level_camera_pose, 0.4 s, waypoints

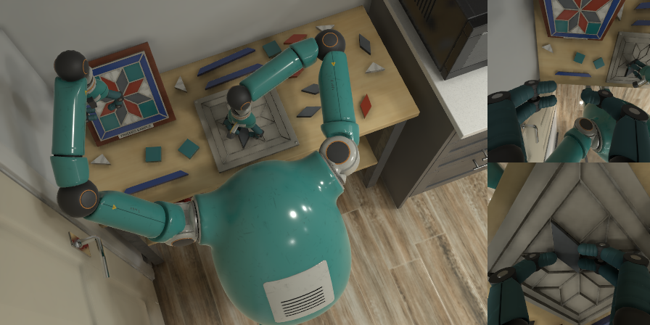R -100 1627 736, 0 100 -2, -91 1 42, 28, tips 0 -25 130, 12 20 131, -12 20 131. L -454 1281 650, 0 100 1, 94 0 34, 32, tips 0 25 129, 12 -24 131, -12 -24 131. Base. Camera 1649, -6 93 36, 100 6 0
R475907434500600498409501542028t500500500i500500500m500500500 L386820412500600501594500534032t500500500i500500500m500500500 B500500500

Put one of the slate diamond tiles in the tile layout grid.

R478903438501600499410501544040t500494500i500508500m500508500
